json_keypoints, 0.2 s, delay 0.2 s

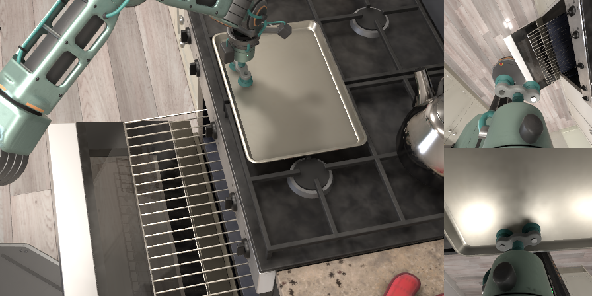R 609 -422 960, 0 0 -100, -62 -79 0, 40. L 488 -17 1181, 0 0 -100, 0 -100 0, 40. Camera -320 -877 2116, 52 27 -81, 50 -87 2
{"right": {"points": [609.7, -422.2, 1079.6, 627.7, -398.8, 959.5, 590.7, -446.0, 959.7]}, "left": {"points": [487.9, -16.9, 1300.5, 487.8, -46.9, 1180.5, 487.8, 13.1, 1180.6]}}

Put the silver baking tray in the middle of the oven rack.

{"right": {"points": [608.6, -421.0, 1070.1, 614.8, -413.5, 950.1, 602.5, -429.3, 950.1]}, "left": {"points": [487.4, -16.4, 1300.8, 487.3, -46.4, 1180.8, 487.3, 13.6, 1180.8]}}
